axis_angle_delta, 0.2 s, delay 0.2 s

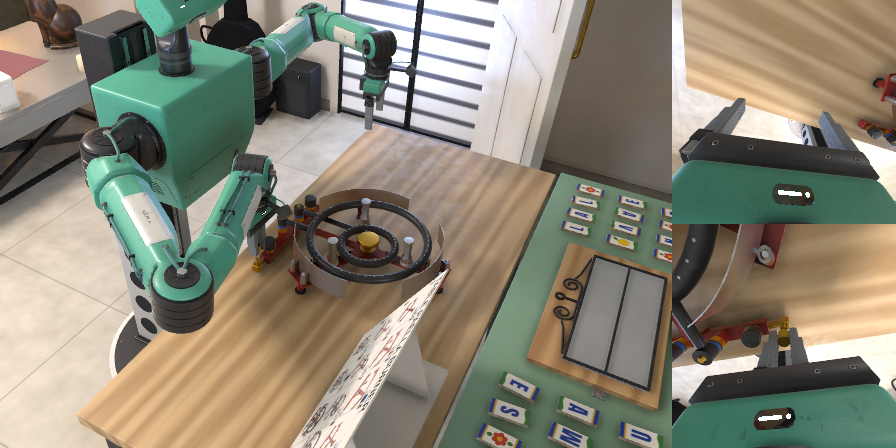R 315 -95 77, 1 -2 -100, 1 -100 2, 17. L 344 458 172, 0 0 -100, 18 -98 0, 110. Base. Camera 968 -973 1006, -36 70 -62, 88 48 3

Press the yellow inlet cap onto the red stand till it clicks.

right position: -0.2 0.1 -1.1; rotation: 0.99 0.08 -0.10 0.3; gripper: 0.0
left position: 0.0 -0.1 0.0
base: 0.0 0.0 0.0
